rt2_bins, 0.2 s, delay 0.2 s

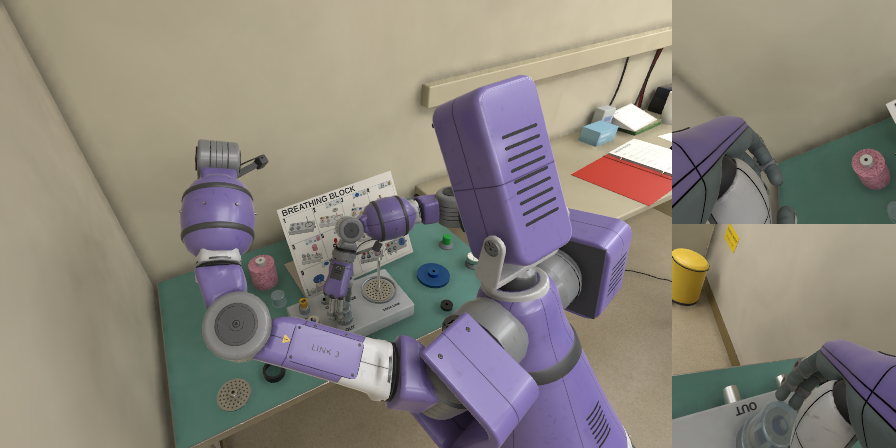R 442 73 100, 0 0 -100, -43 90 0, 53, tips 15 13 125, 24 81 126, 6 81 125, -10 41 61. L 599 263 423, 0 0 -100, -100 0 0, 12, tips 17 -28 106, 17 -66 108, 6 -43 74, -10 -41 66. Base. Camera -94 483 910, 63 -48 -61, -65 -76 -7

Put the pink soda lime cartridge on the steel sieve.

0 128 128 132 128 128 128 111 128 128 128 128 128 128 128 128 128 128 128 129 128 128 128 128 128 128 222 128 128 128 128 128 128 128 128 128 128 128 128 128 128 128
